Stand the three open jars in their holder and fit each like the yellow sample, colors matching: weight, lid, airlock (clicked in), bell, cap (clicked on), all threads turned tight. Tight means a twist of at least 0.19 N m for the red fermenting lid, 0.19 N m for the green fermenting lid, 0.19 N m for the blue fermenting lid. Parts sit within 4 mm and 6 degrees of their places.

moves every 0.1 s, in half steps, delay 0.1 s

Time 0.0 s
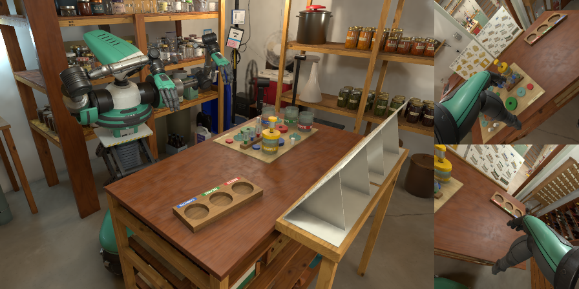C526 R451598560500600500561500421096t515488623i521606624m504606625r487607622l472604602e365565533 L506587629500600500439500579096t515512623i521394624m504394625r487393622l472396602e481604698

hold
B502502499
B509508497
B518516493
B526523490
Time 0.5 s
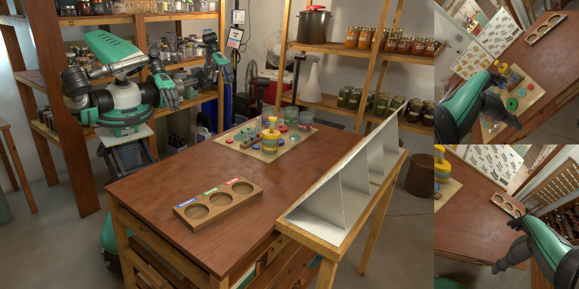C526 R453597560501600500561500420096t515488623i521606624m504606625r487607622l472604602e367565533 L507586628501600500440501580096t515512623i521394624m504394625r487393622l472396602e483604698

B531528488
B535531487
B536531486
R497498500 L497498500 B534530487
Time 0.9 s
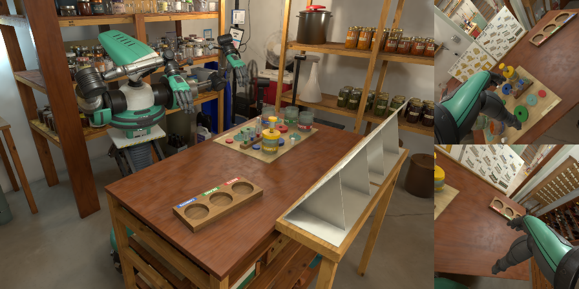C526 R470598553500600500558500418096t515488623i521606624m504606625r487607622l472604602e380566530 L528587618500600500443500582096t515512623i521394624m504394625r487393622l472396602e503604690

B530527488
B525522490
B518515493
B509508497
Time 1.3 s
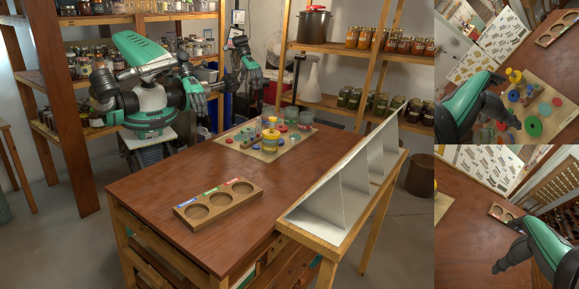C526 R484598546500600501555500416096t515488623i521606624m504606625r487607622l472604602e394565526 L544587609500600500445500584096t515512623i521394624m504394625r487393622l472396602e522604682

hold
hold
hold
hold
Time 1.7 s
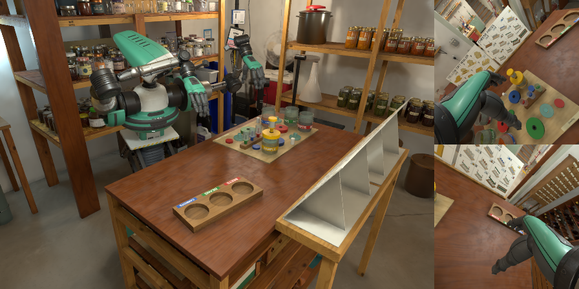C526 R484598545501600500554500416096t515488623i521606624m504606625r487607622l472604602e396565525 L544586609500600500446500584096t515512623i521394624m504394625r487393622l472396602e526604680

hold
hold
hold
hold
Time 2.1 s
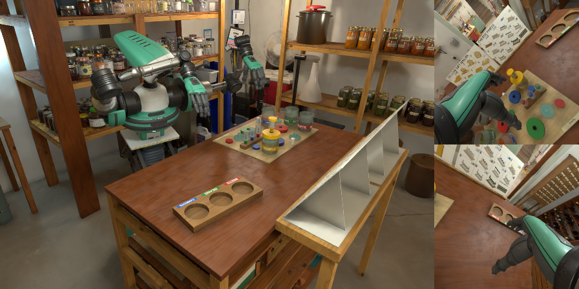C526 R485598545500600501554500416096t515488623i521606624m504606625r487607622l472604602e396566525 L545587609500600500446500584096t515512623i521394624m504394625r487393622l472396602e526604680

hold
hold
hold
Li501500500r500511501l500502501
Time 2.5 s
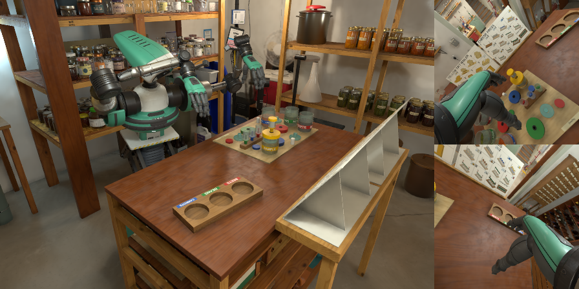C526 R485598545500600500554500416096t515488623i521606624m504606625r487607622l472604602e396565525 L544587609500600500446500584096t515512623i521394624m504394625r487393622l472396602e526604680

Li502500500m501500500r500542494l502524507
Li502500500m502500500r502563467l506554496
Lr503551448l507561468
Ll504538454
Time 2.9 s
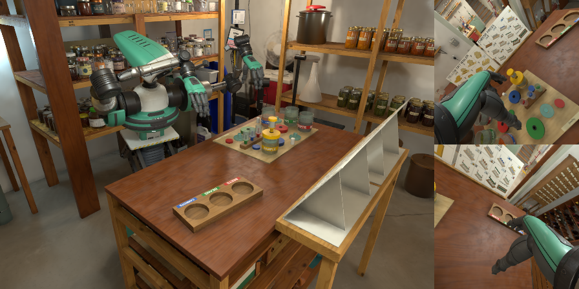C526 R485598545500600500554500416096t515488623i521606624m504606625r487607622l472604602e396565525 L544587609500600500446500584096t515512623i523395624m505394625r488449603l476437606e526604680

Ll502511463
Ll501500486
Li501502501r500499495l501500494
R493500497 L512500504500498500500t500495501i501505501m500505500
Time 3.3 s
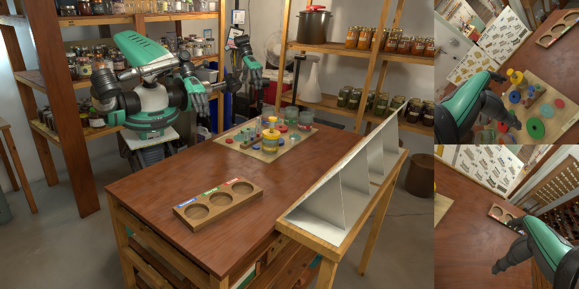C526 R485598545500600500554500416096t515488623i521606624m504606625r487607622l472604602e396565525 L544587609500600500446500584096t515512623i523394624m506394625r490460570l479461562e526604680

R482500493 L531500510500492500500i500505501
R469500488 L555504519500486500500t500496501m500505500r500500499
R455498482 L575514525500482500500t500495501i500502500m500501500r500500499
R442498476 L587526529500478500500t500499500i500500499m500501500e498514509
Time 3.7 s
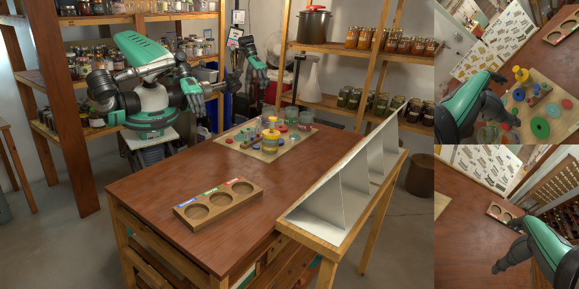C526 R481598544501600500554500416096t515488623i521606624m504606625r487607622l472604602e393566523 L551587611500600500441500581093t515508624i524400625m506399625r490460566l479461559e525605681

R431500470 L590538529501478498500i500499500
R424500467 L590542529500478497500i500499500
R421500467 L590544529500478497500
R421500467 L590544529501478498500
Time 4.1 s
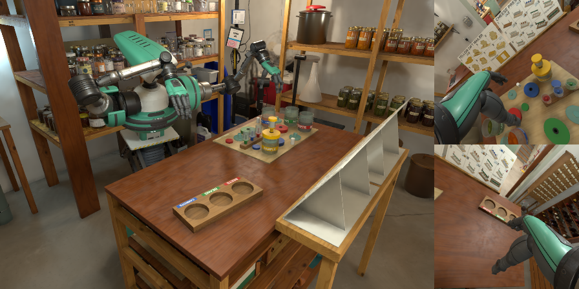C526 R465598536501600500555500416096t515488623i521606624m504606625r487607622l472604602e379569518 L573596618499600500427500569092t515506624i524399625m506399625r490460566l479461559e524608683

R423500468 L591544530501478498500
R424498467e420522497 L593546529500478497500e504510495
R424500467e416524502 L591546528500478497500
R423500468e422528507 L590544529500478497500
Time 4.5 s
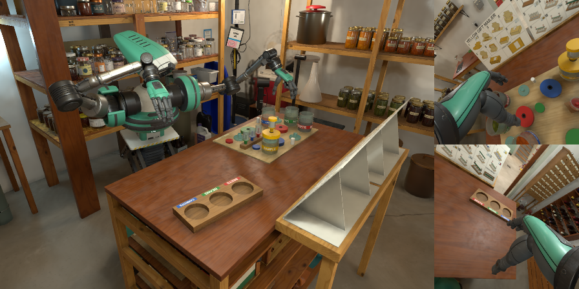C526 R448598529501600500555500416096t515488623i521606624m504606625r487607622l472604602e361574515 L593606625499600500417499556092t515506624i524400625m506399625r490460566l479461559e524609683

R423500468e424532511 L590544529500476497500
R424500467e423534515 L591544528500476497500
R424498467 L591544528500478497500
R429500470 L590544529501478498500
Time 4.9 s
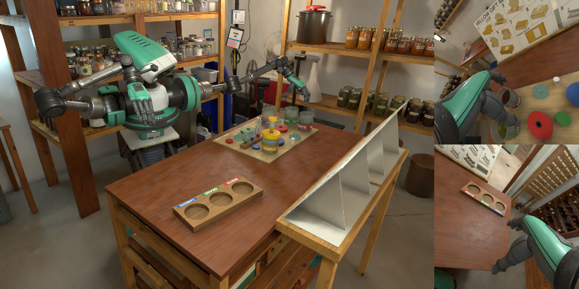C526 R431598521501600500555500416096t515488623i521606624m504606625r487607622l472604602e343582517 L612616631499600500409499541092t515506624i524400625m506399625r490460566l479461559e526608679

R441502475 L587544527500480497500
R454500481 L572538520500484497500
R467498486 L548530513500488497500
R481498492 L525518507500492497500
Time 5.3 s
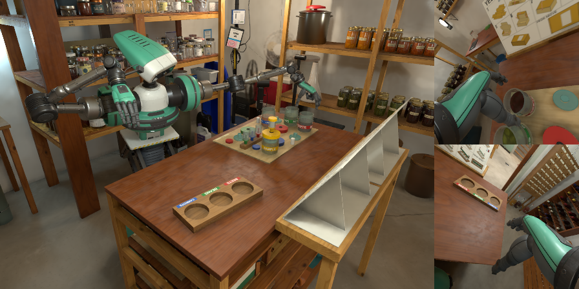C526 R419598516501600500555500416096t515488623i521606624m504606625r487607622l472604602e331589522 L629625637499600500404499528092t515506624i524400625m506399625r490460566l479461559e531604671

L509506502
R497500500
hold
hold
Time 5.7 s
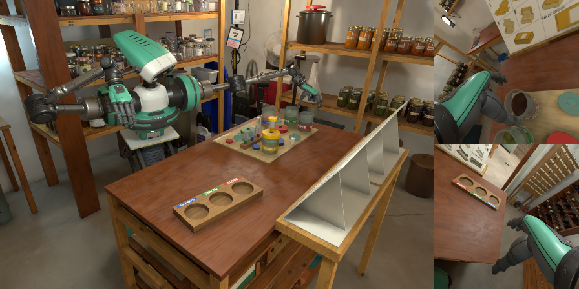C526 R417598515501600500554500416096t515488623i521606624m504606625r487607622l472604602e329590523 L631627638500600500403500526092t515506624i524400625m506399625r490460566l479461559e531603670

L496506502
L489516507
L489520507
L495516503
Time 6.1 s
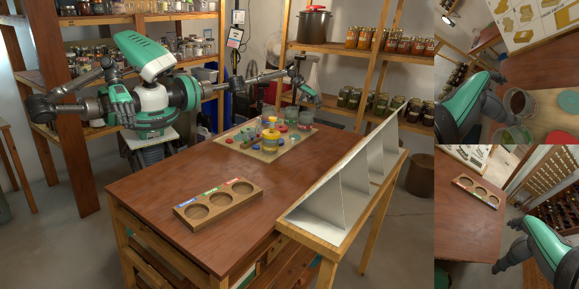C526 R417598515501600500554500416096t515488623i521606624m504606625r487607622l472604602e329590523 L630629638500600500403500526092t515506624i524400625m506399625r490460566l479461559e531604672

L499520502
L500530500t500499500i500501500
L500530500t500494500i500505500m500505500
L500522500i500505500
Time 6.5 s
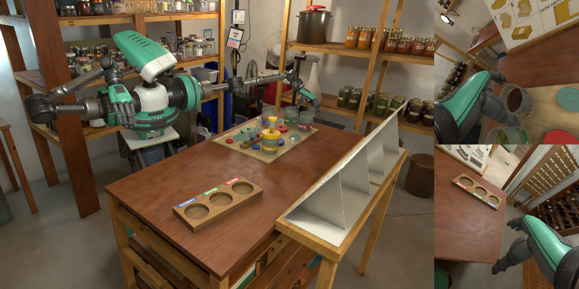C526 R417598515501600500554500416096t515488623i521606624m504606625r487607622l472604602e329590523 L629635638500600500403500526090t515506624i524401625m506400625r490460566l479461559e529606674

L499512502t500494500i500505500m500505500
L500504500t500494500i500505500m501505500
Lt500494500i500505500m501505500
Lt500494500i500505500m500505500
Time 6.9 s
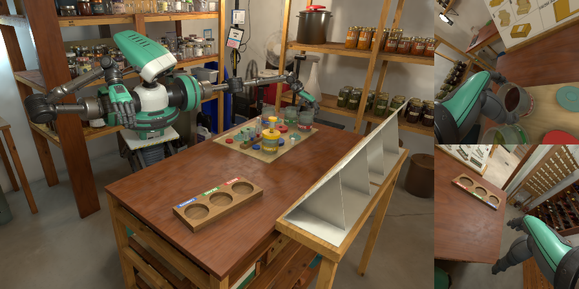C526 R417598515501600500554500416096t515488623i521606624m504606625r487607622l472604602e329590523 L629637638500600500403500526076t515498624i524407625m506407625r490460566l479461559e529607675

Lt500498500i500501500m500501500
Lt500487501i500506501m500506500r500500499l500499499
L497498500t501476499i499511501m500511499r500500497l500500498
Lt502469497i499516500m500515498l500500497
Lr500500497l501500497
Li499517500m500516498r500500497
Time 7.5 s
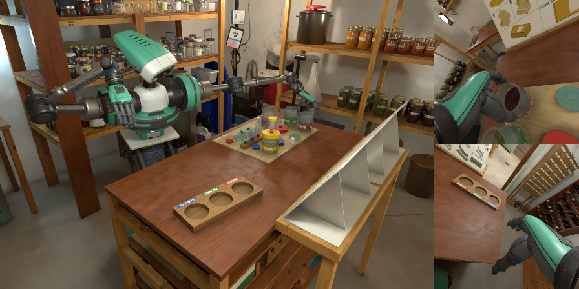C526 R417598515501600500554500416096t515488623i521606624m504606625r487607622l472604602e329590523 L629637638500600500403500526071t515494625i524408626m506408625r490460564l479461558e529607675

Lr500500497l501499498
Lr500500497l500500498
hold
Lr500499497l500500498
hold
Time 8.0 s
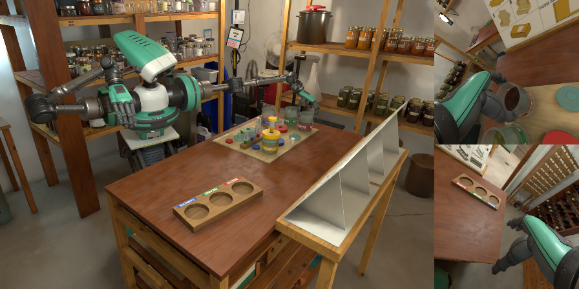C526 R417598515501600500554500416096t515488623i521606624m504606625r487607622l472604602e329590523 L629637638500600500403500526070t515494625i524409626m506408625r491460560l479461554e529607675

hold
Lr499499498l500499499
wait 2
L499498502e501506498
Lr500498499l500499499e498502499
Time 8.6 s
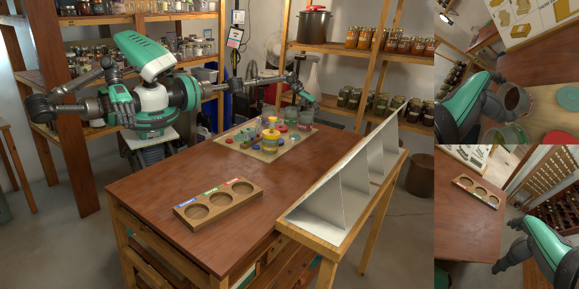C526 R417598515501600500554500416096t515488623i521606624m504606625r487607622l472604602e329590523 L629637638500600500403500526070t515494625i524409626m506408625r490458556l479460552e529607675

Le500498500
Le501498498
L499498502e501502498
Le498502499
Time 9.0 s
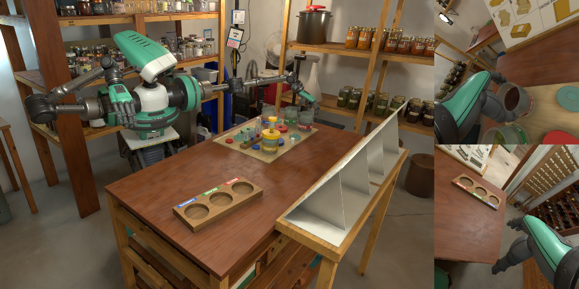C526 R417598515501600500554500416096t515488623i521606624m504606625r487607622l472604602e329590523 L629637639500600500403500526070t515494625i524409626m507408625r490457556l478459551e529607675

Le500502500
Le500502500
L499498502e500500500
Le500500500
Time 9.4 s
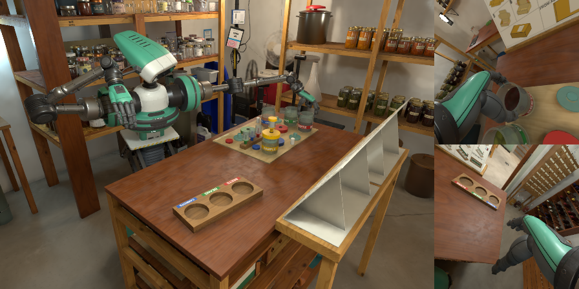C526 R417598515500600500554500416096t515488623i521606624m504606625r487607622l472604602e329590523 L629637639500600500403500526070t515494625i524409626m507408625r490457556l478459551e529607674

L499498502e500500500
Le500502500
L499498502e497502500
Le497502500
L499494502e500500500
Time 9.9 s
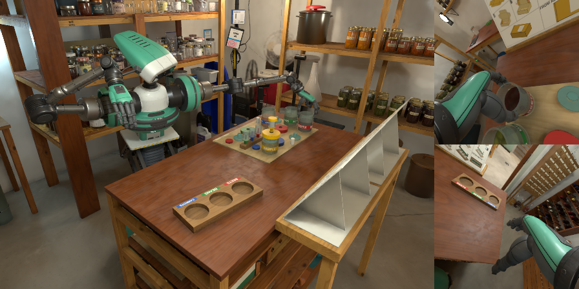C526 R417598515500600500554500416096t515488623i521606624m504606625r487607622l472604602e329590523 L629637639500600500403500526070t516494625i524409626m507408625r490457556l478459551e529607675

L498478499e503494497
L496460492e505486491
L486448463e504482488
L475444436500502500500e507480482
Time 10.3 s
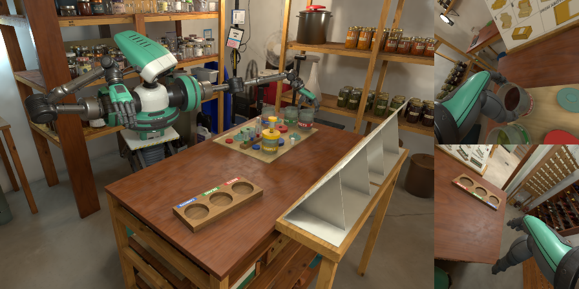C526 R418598516500600500555500416096t515488623i521606624m504606625r487607622l472604602e329590523 L629632638500600500403500526070t516494625i524409626m507408625r490457556l478459551e530606674

L467446417500504500500e508476481
Re499496502 L463456409500504500500e530584419
Re499496502 L460462406500504500500e533600406
L453468393500506500500
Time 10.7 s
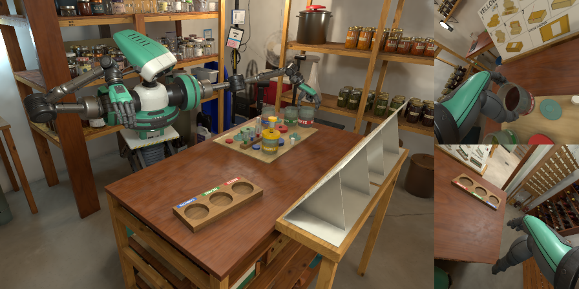C526 R417598515500600500554500416096t515488623i521606624m504606625r487607622l472604602e328589523 L623622622500600501404499527070t516494625i524409626m507408625r490457556l478459551e531602670

Re501500498 L450466393e531616386
L452462404498504499500
Re500498500 L451466408497506497500e526616376
Re500498500 L451466411e524618362
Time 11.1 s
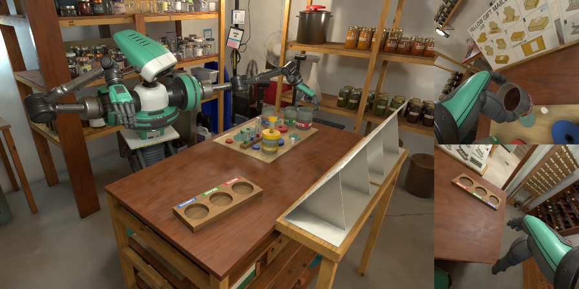C526 R417598515500600500554500416096t515488623i521606624m504606625r487607622l472604602e328590523 L613616598500600501405500531070t516494625i524409626m507409625r490457556l478459551e534601662

Re501500498 L449468410496504499500e519618359
Re503502497 L445470412497506497500e514620359
Re503502497 L444468413495506496500e509620353
Re503502497 L442468416495506496500e503622350
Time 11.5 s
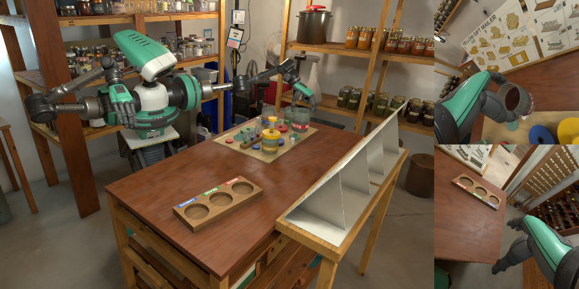C526 R418598515500600500554500416096t515488623i521606624m504606625r487607622l472604602e328590523 L603609577499600502406498534070t516494625i524409626m507409625r490457556l478459551e537598649

Re501500498 L440470418494506498500e497622345
Re501500498 L439476417494506498500e490622345
L436490417495506496500
Re501500498 L435504419493508497500e481632361
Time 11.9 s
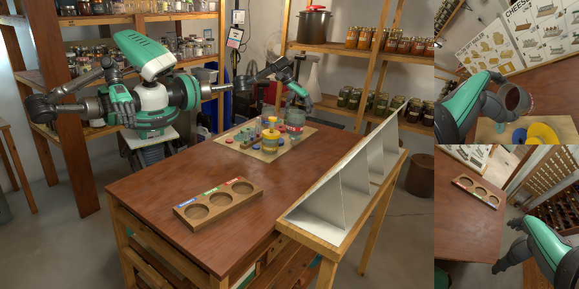C526 R417598515500600500554500416096t515488623i521606624m504606625r487607622l472604602e329590523 L593604560498600502407497536070t516494625i524409626m507409625r490457556l478459551e537595635

L437514418496506499500e495480465
Re499500502 L435518419496506499500e486458476
L434520423497504500500
L431514420498504499500
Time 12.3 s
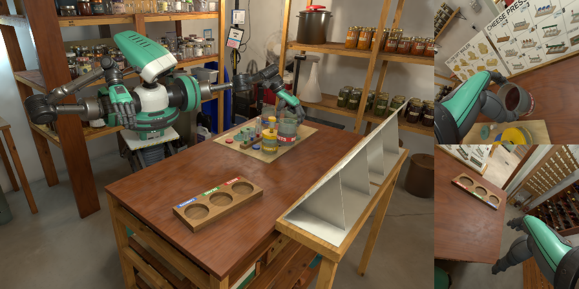C526 R418598515500600500554500416096t515488623i521606624m504606625r487607622l472604602e329591523 L578608539500600500409500540070t516494625i524409626m507409625r490457556l478459551e535591628

L429520419500506500500
L431518420
L429518422499504502500
L428518424499506502500
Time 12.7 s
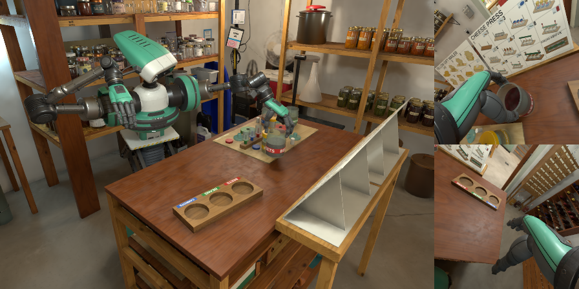C526 R417598515500600500554500416096t515488623i521606624m504606625r487607622l472604602e329590523 L563613521500600500410500543070t516494625i524409626m507409625r490457556l478459551e532588616

L424518425
L423518427498504499500
Re500498500 L423518427498504499500
Re495492503 L425520424506502502500
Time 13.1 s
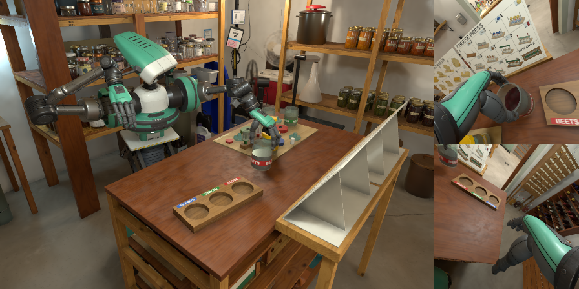C526 R417599515500600501554500416096t515488623i521606624m504606625r487607622l472604602e329591522 L547619506501600496412502548070t516494625i524409626m507409625r490457556l478459551e526590603

L411508407509500502500t499470496i497515500m500514499
L379528389512502502500
L361542369
L353552357512504502500
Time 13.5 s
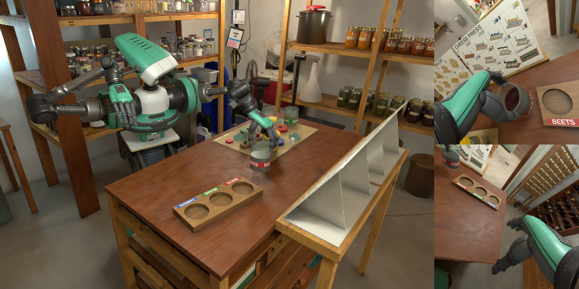C526 R417598516500600500554500416096t515488623i521606624m504606625r487607622l472604602e329590523 L547618505501600494413503548070t515494625i523409626m506408625r490457556l478459551e527592603

L350556355
hold
hold
Lt502471496m501515498
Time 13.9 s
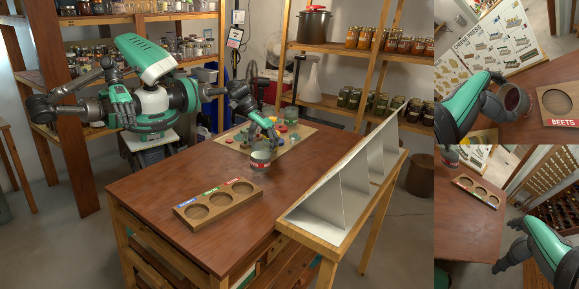C526 R417598515500600500554500416096t515488623i521606624m504606625r487607622l472604602e329590523 L547618505501600495413503548070t514494625i523409626m506408625r490457556l478459551e527592603

hold
hold
hold
L499494502500500500500
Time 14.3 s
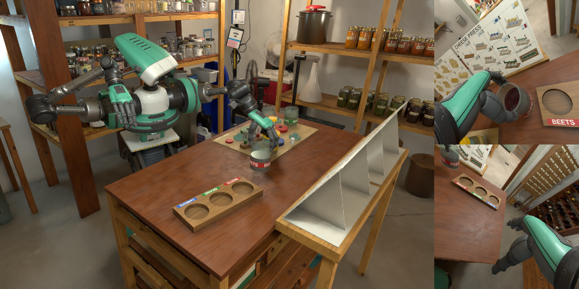C526 R417598515500600500554500416096t515488623i521606624m504606625r487607622l472604602e329590523 L547618505501600495413503548070t514494625i523409626m507408625r490457556l478459551e527592603

hold
hold
hold
L499496502
hold
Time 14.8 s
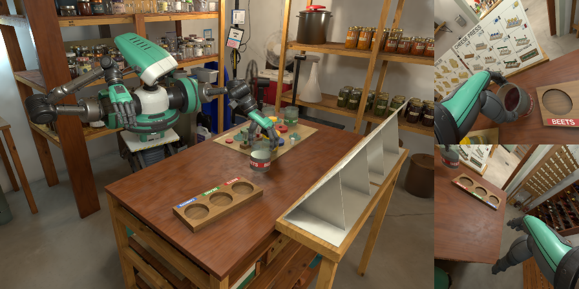C526 R417598515500600500554500416096t515488623i521606624m504606625r487607622l472604602e329590523 L547618505501600495413503548070t515494625i523409626m507408625r490457556l478459551e527592603

hold
hold
Lt503471497m500515499
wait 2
B500497495
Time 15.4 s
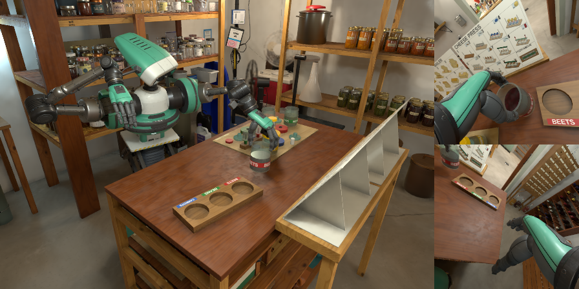C526 R417598515500600500554500416096t515488623i521606624m504606625r487607622l472604602e329590523 L547618505501600495413503548070t516494625i523409626m506409626r490457556l478459551e527592603

B500489482
B500479465
B500471450
B500466442
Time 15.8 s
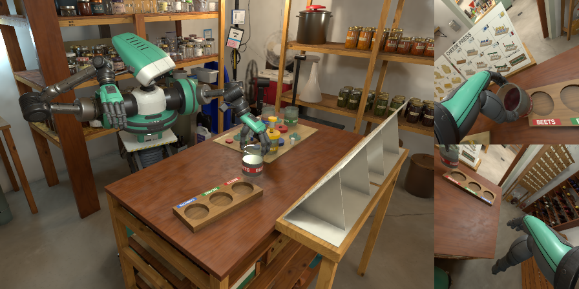C526 R406598512500600500548500412096t515488623i521606624m504606625r487607622l472604602e320590525 L534619493500600494416503555070t516494625i523409626m506409626r490457556l478459551e522592595

B500466442
B500471451
Lt500470496 B500479465
B500490483
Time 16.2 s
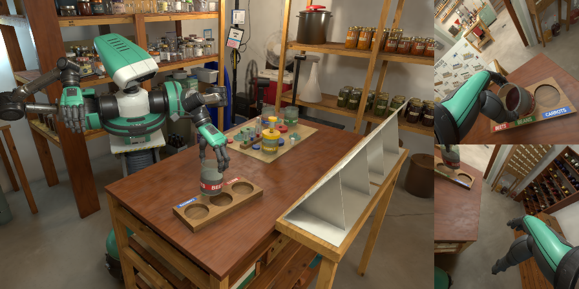C526 R373598506501600500533500406096t515488623i521606624m504606625r487607622l472604602e292590535 L497618466500600495426503568070t517494625i523409626m506409626r490457556l478459551e503592569

hold
hold
hold
hold
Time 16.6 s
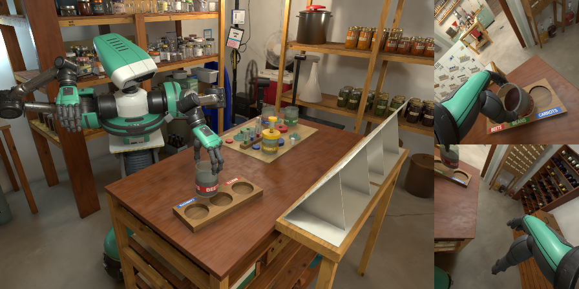C526 R372598507501600500532500405096t515488623i521606624m504606625r487607622l472604602e288590537 L495618465499600495427503568070t515494625i523409626m506409626r490457556l478459551e500592565

hold
hold
hold
hold
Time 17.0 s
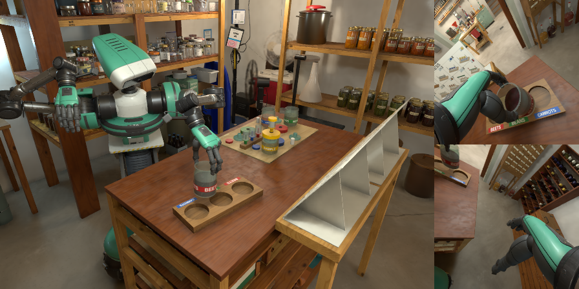C526 R371598507501600500532500405096t515488623i521606624m504606625r487607622l472604602e288590537 L494618465499600495427503569070t515494625i523409626m506409626r490457556l478459551e499592565

L508494522501500498500e513494516
Re500500500 L515494545504500498500e527482537
L533496568e539468563
L553502581504500501500e545470578
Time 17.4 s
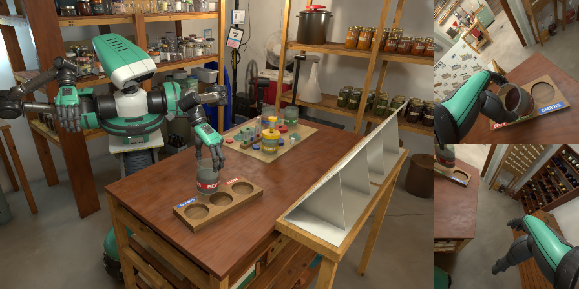C526 R372598507501600500532500405096t515488623i521606624m504606625r487607622l472604602e288590537 L496618469500600496427503569070t515494625i523409626m506409626r490457556l478459551e502590568

L572506576507500501500e543490577
L586512559e534496563
L595514536
L593516516
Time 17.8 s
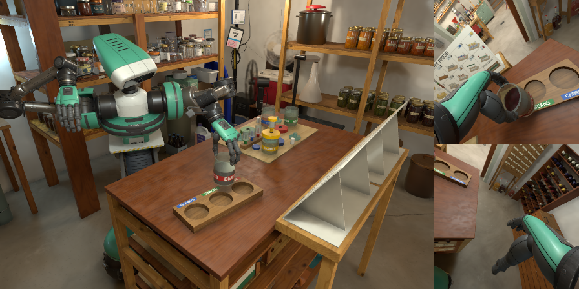C526 R372598507501600500532500405096t515488623i521606624m504606625r487607622l472604602e288590537 L511621485500600499427500569070t515494625i523409626m506409626r490457556l478459551e512587585

L570518505t500471496i499516500
L544518500
L518510500
hold
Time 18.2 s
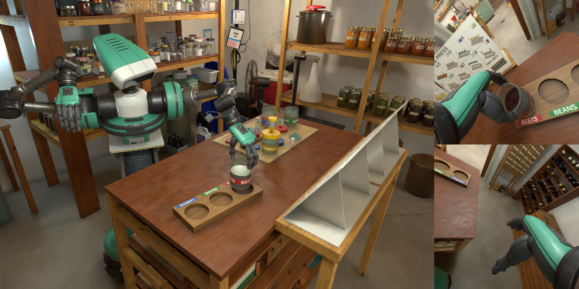C526 R372598507500600500532500405096t515488623i521606624m504606625r487607622l472604602e288590537 L527626487499600500427500569070t515494624i524409626m506409626r490457556l478459551e514589589

hold
hold
hold
L497492500
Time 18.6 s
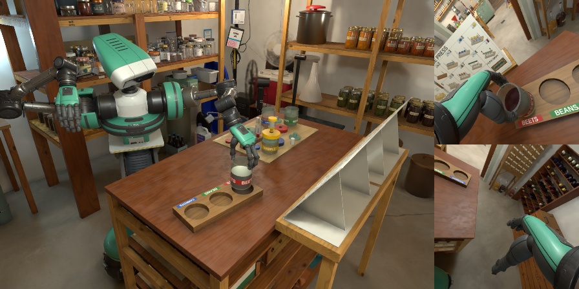C526 R372598507501600500532500405096t515488623i521606624m504606625r487607622l472604602e288590537 L527626487500600500427500569070t514494624i524410626m506409626r490457556l478459551e514590589

hold
hold
hold
Re494488508 L504502501501500496500e496484499
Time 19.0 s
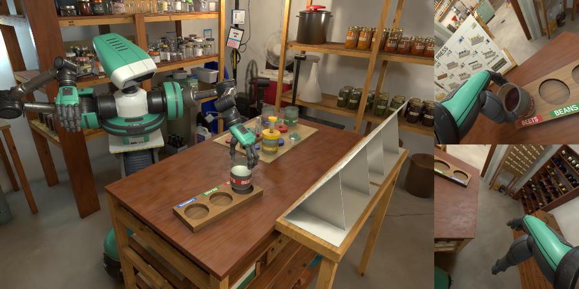C526 R372598507500600500532500405096t515488623i521606624m504606625r487607622l472604602e288590537 L527626487500600500427500569070t514494624i524410626m506409626r490457556l478459551e514589589

L510510498502500494500e494482498
L507512498501500496500e495488496
L502522501t502470496e498498499
L500516500
